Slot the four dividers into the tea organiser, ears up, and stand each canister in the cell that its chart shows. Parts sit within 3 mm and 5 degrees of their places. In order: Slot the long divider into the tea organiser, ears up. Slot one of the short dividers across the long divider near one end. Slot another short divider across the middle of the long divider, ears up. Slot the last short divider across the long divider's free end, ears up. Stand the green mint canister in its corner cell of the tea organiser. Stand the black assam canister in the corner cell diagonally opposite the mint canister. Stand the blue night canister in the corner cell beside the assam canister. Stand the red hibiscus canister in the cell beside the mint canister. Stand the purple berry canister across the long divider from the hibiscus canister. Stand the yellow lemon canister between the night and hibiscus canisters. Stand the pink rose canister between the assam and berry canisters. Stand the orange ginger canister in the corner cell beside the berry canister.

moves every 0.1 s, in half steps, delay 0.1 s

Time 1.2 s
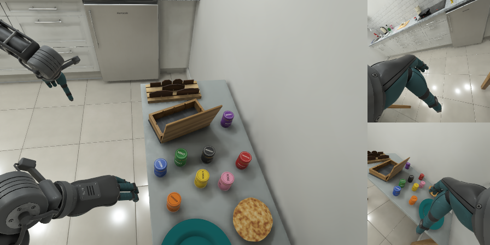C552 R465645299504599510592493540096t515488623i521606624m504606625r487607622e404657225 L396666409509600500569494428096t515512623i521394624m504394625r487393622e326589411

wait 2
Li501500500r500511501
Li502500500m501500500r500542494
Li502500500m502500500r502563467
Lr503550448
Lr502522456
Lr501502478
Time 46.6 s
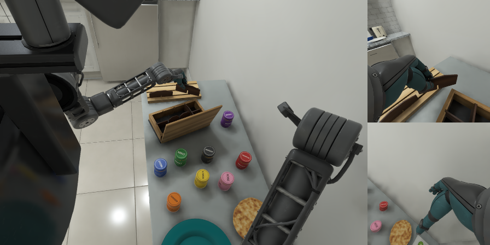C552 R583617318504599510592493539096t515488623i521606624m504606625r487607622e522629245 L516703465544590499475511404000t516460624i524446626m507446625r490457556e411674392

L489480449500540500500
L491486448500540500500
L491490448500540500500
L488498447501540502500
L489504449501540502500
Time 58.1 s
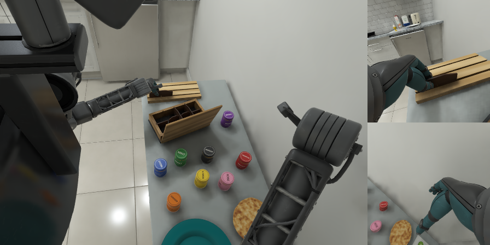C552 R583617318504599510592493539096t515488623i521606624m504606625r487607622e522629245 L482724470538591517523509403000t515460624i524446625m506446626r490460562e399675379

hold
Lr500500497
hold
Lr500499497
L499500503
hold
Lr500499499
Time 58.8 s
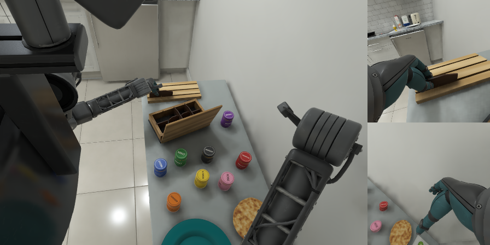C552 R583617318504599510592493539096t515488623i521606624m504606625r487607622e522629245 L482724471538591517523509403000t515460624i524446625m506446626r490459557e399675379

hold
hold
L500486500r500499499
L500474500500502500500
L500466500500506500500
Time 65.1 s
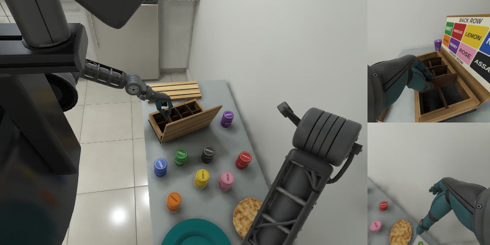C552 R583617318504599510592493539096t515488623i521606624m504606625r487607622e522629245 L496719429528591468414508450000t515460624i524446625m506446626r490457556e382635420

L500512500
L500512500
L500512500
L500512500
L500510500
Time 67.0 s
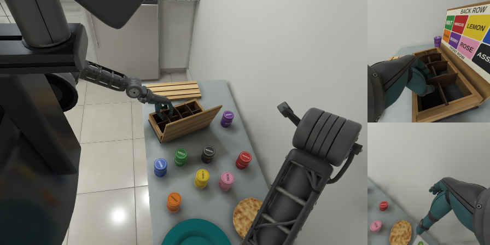C552 R583617318504599510592493539096t515488623i521606624m504606625r487607622e522629245 L496723430527591467414508449018t515469624i524437625m506436625r490459561e384636421

L502450499500498500500t500516500i499485500m500485500r500501504
L506434498500496500500t500524500i500477500m500477500r500500503
L519416492500492500500
L534404486500488500500r500500501
L550400480499484498500
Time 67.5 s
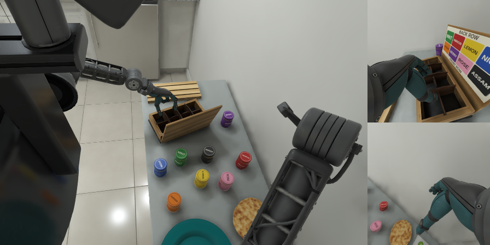C552 R583617318504599510592493539096t515488623i521606624m504606625r487607622e522629245 L499705428529591469417507445064t515493624i524414625m506413625r490460566e379638416

L562404477499482498500t500501500
L571412473498482501500e546544503
L578418468498480501500e565540516
L583424465498478501500
L585428461499476498500
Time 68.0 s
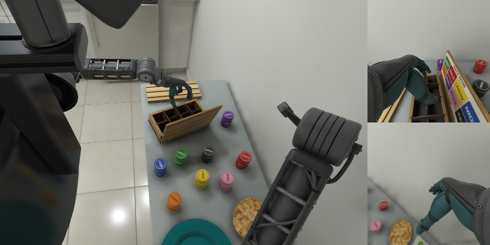C552 R583617318504599510592493539096t515488623i521606624m504606625r487607622e522629245 L517684421533590472427506432066t515494624i524413625m506413625r490460566e391649416

L586432455499472498500
L583438448498468501500
L577446432497464502500
L570456418498464501500
L555466404497466499500
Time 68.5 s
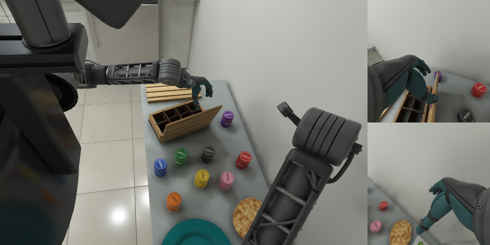C552 R583617318504599510592493539096t515488623i521606624m504606625r487607622e522629245 L536669407539590481448504415066t515494624i524413625m506413625r490460566e421659417

L543474393497468499500
L528482386498470501500
L519488383498474501500e598532427
L506498382498474501500e581526424
L490510388498472501500e560524422
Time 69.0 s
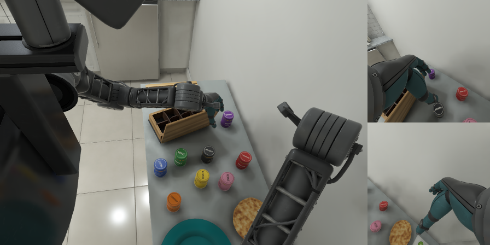C552 R583617318504599510592493539096t515488623i521606624m504606625r487607622e522629245 L543665382542590489469503405066t515494624i524413625m506413625r490460566e443667405

L465536407498470501500e517532423
L443558435497470502500e462548410
L426576473497474502500e410556409
L421582501498480501500e379546416
L425588525501482502500e368530436
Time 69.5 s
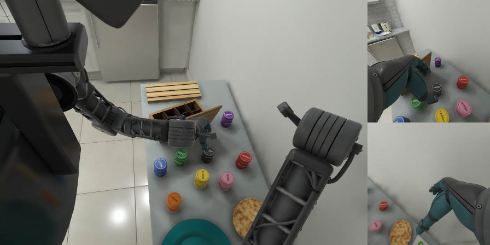C552 R583617318504599510592493539096t515488623i521606624m504606625r487607622e522629245 L532676366543590497492501400066t515494624i524413625m506413625r490460566e443676383

L431590533501484502500e378510465
L439594535500486500500e398496493
L448596534500488500500e415490510
L462592526500490500500e440490508
L474582515500492500500e462492505
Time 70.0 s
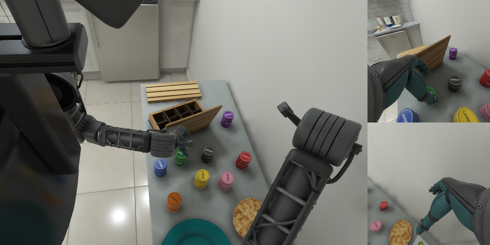C552 R583617318504599510592493539096t515488623i521606624m504606625r487607622e522629245 L516702374543590502505500400066t515494624i524413625m506413625r490460566e412678376

L488558508500494500500
L495534503500496500500
L500514500
hold
hold
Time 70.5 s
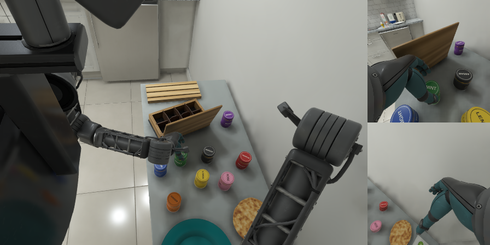C552 R583617318504599510592493539096t515488623i521606624m504606625r487607622e522629245 L514710375543590504509500400066t515494624i524413625m506413625r490460566e409678376

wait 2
L500510500
L501520497
L501532497
L501534497t500494500i500505500m500505500
L500534500
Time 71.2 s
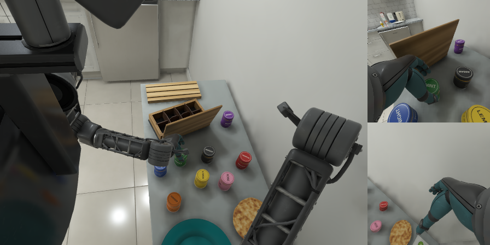C552 R583617318504599510592493539096t515488623i521606624m504606625r487607622e522629245 L515715375543590504509500400066t515494624i524413625m506413625r490460566e409678375

L498528501t500495500i500505500m500505500
L498516501t500496500i500505500m500505500
Lt500496500i500505500m500505500
L500500500t500496500i500505500m500505500
Lt500501500i500505500m500502500
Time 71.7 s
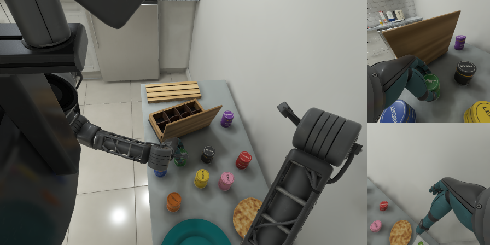C552 R583617318504599510592493539096t515488623i521606624m504606625r487607622e522629245 L514719375543590504509500400050t515487624i524422625m506421625r490460566e408678375

Lt500495500i499502500
Lt501489499i499503500m500504499r500500497
Lt501483498i499505499m500506498
Lt501485498r500500497
Lt501485498i499508499m500508499r500500497
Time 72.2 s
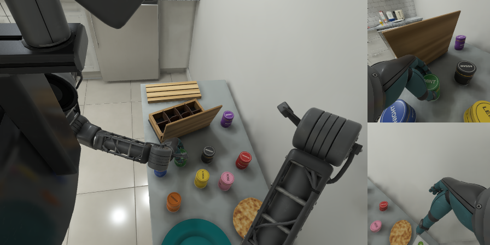C552 R583617318504599510592493539096t515488623i521606624m504606625r487607622e522629245 L514719375543590504509500400048t515485624i524422625m506422625r490460563e408678375

Lm500508499r500500497
Lr500500497
L500490500r500499497
L500472500e505500507
L503442501e509500506
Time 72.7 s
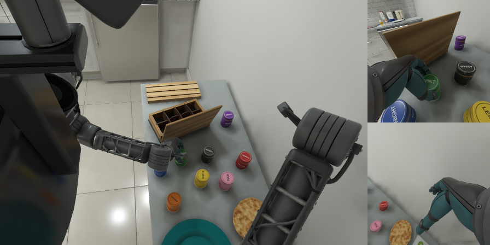C552 R583617318504599510592493539096t515488623i521606624m504606625r487607622e522629245 L514717375543590504509500400048t515485624i524423625m506423626r490459558e409678375

L507410500t500485498r500499498e518502505
L511390498e532506497
L517382496e547510494
L528384495r500499499e568512489
L541388496e589508487
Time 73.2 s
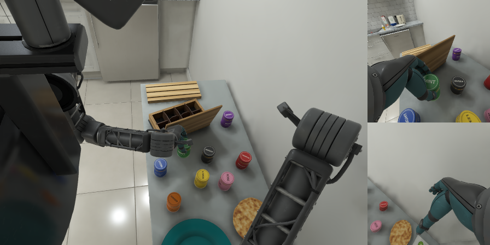C552 R583617318504599510592493539096t515488623i521606624m504606625r487607622e522629245 L517691374543590504508500400048t515485624i524423626m506422626r490458556e417680375

L556398500498500501500e605504486
L571408507
L573418528
L560426556e585486500
L536434584e553486514
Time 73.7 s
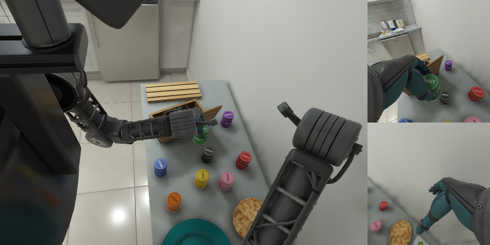C552 R583617318504599510592493539096t515488623i521606624m504606625r487607622e522629245 L533669380542591503508500400048t515485624i524423626m506422626r490457556e443679373

L511444600500502500500e527488532
L493452609500506500500e504490548
L484462613502508499500e490492553
L480478616502510499500e475494551
L482500615500512500500e463496548
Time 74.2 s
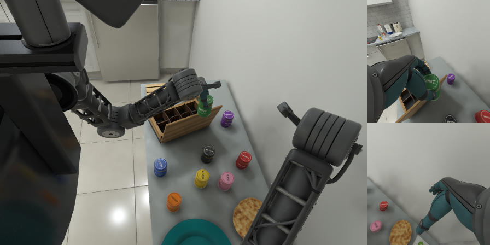C552 R583617318504599510592493539096t515488623i521606624m504606625r487607622e522629245 L532658406542591501503500400048t515485624i524423625m506422626r490457556e444676383

L490526612500516500500
L501552604500518500500
L511576587502518499500
L520592571502516499500
L522606553502512499500e460502506
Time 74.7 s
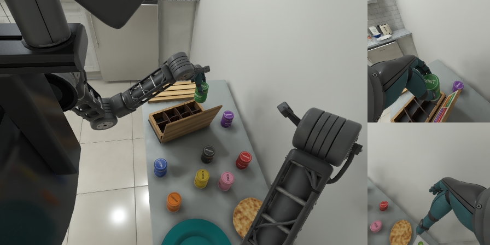C552 R583617318504599510592493539096t515488623i521606624m504606625r487607622e522629245 L533671430542591495489500401048t515485624i524423626m506422626r490457556e433676389

L519614538500510500500
L512614521500508500500
L507606510
L504584502
L502556499500502500500
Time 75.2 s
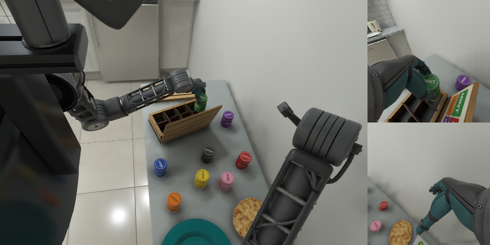C552 R583617318504599510592493539096t515488623i521606624m504606625r487607622e522629245 L536697436542591493483500401048t515485624i524423626m506422626r490457556e426677387

L502526499
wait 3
L500500500
hold
hold
L502514499503500501500
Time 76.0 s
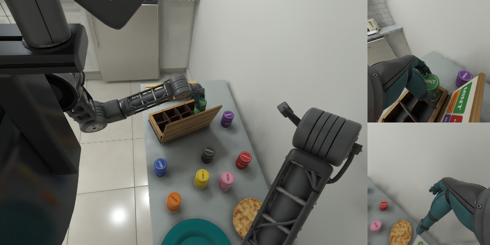C552 R583617318504599510592493539096t515488623i521606624m504606625r487607622e522629245 L536700436542591492482500402048t515485624i524423626m506422626r490457556e426677387

L504530499
L502548499501500502500e495500496
L500554500501500502500e495500496
L498554501e494500495
L501550497
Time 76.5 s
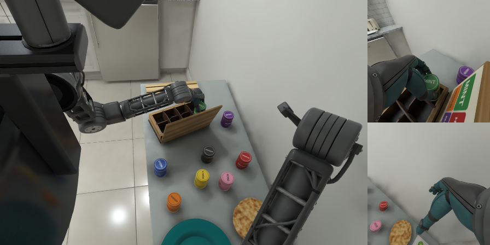C552 R583617318504599510592493539096t515488623i521606624m504606625r487607622e522629245 L537708436541591494482501402048t515485624i524423626m506422626r490457556e425677386

L500538500
L500524500
hold
L500506500
hold
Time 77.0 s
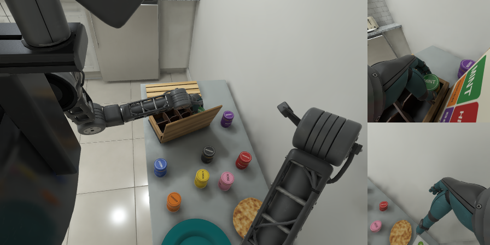C552 R583617318504599510592493539096t515488623i521606624m504606625r487607622e522629245 L537716436541591494482501402048t515485624i524423625m506423625r490457556e425678384

hold
hold
L500500500500500500500
hold
hold
hold
L500500500
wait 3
L499504498500498500500t501489499i500505500m499506499
L497506499500496500500t500497500i500501500m500502500
Lt500501500i500499500m500499500
Lt500503500i500497500m500496500
L499504498t500504500i500496500m500495500
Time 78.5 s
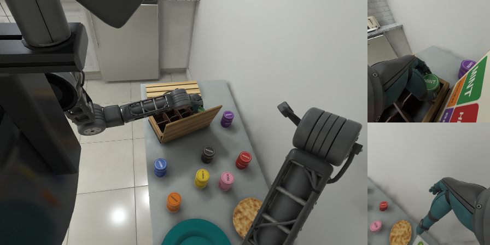C552 R583617318504599510592493539096t515488623i521606624m504606625r487607622e522629245 L537716436542591494484501401051t515487624i524422626m506421626r490457556e425678384

L500498500
L502484499t500502500i500497500r500501502
L500466500t500504500i500494500m500495500r500501505
L498440501r500501505
L496418501r500501506
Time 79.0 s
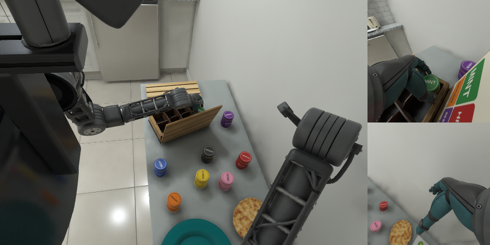C552 R583617318504599510592493539096t515488623i521606624m504606625r487607622e522629245 L537712435541591495484501401062t515492625i524415626m506415626r490458559e425678384

L492398496r500501505e504494517
L490388490r500501504e508494519
L489384481e514494517
L490388468e522496511
L498398448e531498503
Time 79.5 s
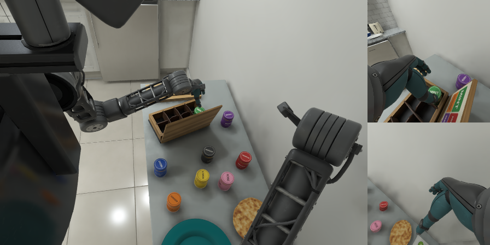C552 R583617318504599510592493539096t515488623i521606624m504606625r487607622e522629245 L534686433541591495484502401066t515494624i524413626m506413626r490460565e427677388

L508412427498498501500e541500496
L518436407
L526458397500496500500
L531488391500494500500
L533510390499490498500e534502472
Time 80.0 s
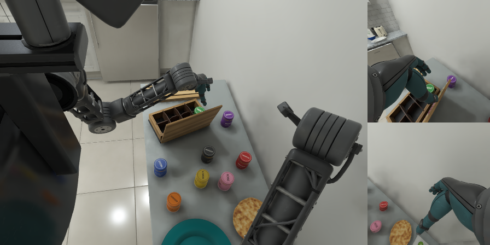C552 R583617318504599510592493539096t515488623i521606624m504606625r487607622e522629245 L537669412541591496486502401066t515494624i524413626m506413626r490460566e438677382

L534538394499488498500e522502482
L530558406500486500500e516500491
L526580419500486500500e509502489
L521592432499486498500e504500495
L513606452499486498500e494500499
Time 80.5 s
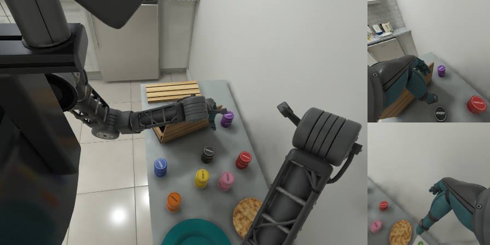C552 R583617318504599510592493539096t515488623i521606624m504606625r487607622e522629245 L545682389542591500498501400066t515494624i524413626m506413626r490460566e442678379

L506610467499486498500e490502490
L501606480500488500500e490504490
L500592486497490499500e495500503
L499564496e497498514
L499536503500498500500
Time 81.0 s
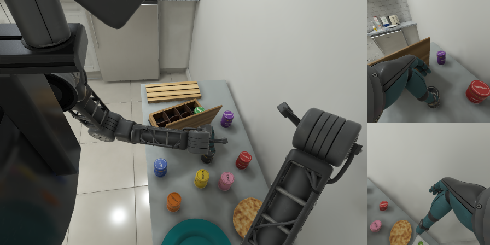C552 R583617318504599510592493539096t515488623i521606624m504606625r487607622e522629245 L546707382542590504509500400066t515494624i524413626m506413626r490460566e440678379

L500516500
hold
L500500500
hold
hold
hold
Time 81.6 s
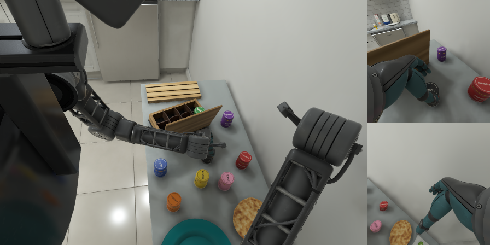C552 R583617318504599510592493539096t515488623i521606624m504606625r487607622e522629245 L546710382542591504509500400066t515494624i524413626m506413626r490460566e440678379

L497508495
L494520492
L495532489
L497536492t500495500i500503500m500505500
L498534497
